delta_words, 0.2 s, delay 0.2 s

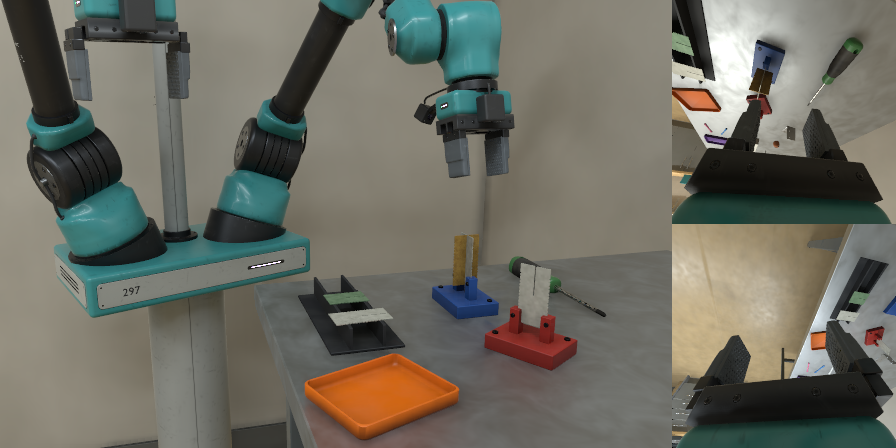R -225 6 685, 0 100 0, 81 0 58, 94. L 199 118 846, 7 97 -22, 92 2 40, 54. Camera 303, 0 23 97, 100 0 0

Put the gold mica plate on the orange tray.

R right 0 L left 26 down 46 near 24 tipnear 8 cw 8 tipright 4
